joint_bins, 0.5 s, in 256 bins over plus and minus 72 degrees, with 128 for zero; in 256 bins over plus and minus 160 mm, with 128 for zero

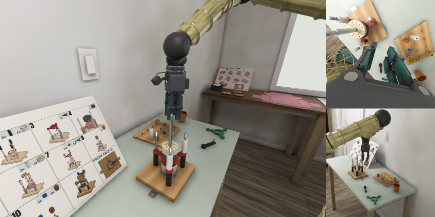R joints 121 42 38 105 -72 -56 35, 732 -276 212, 0 0 -100, 21 -98 0, 30. Torso joints 751. Base. Camera 769 244 423, 0 -94 -35, -100 -1 3

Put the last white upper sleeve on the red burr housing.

119 129 123 106 136 132 153 75 128 128 128 128
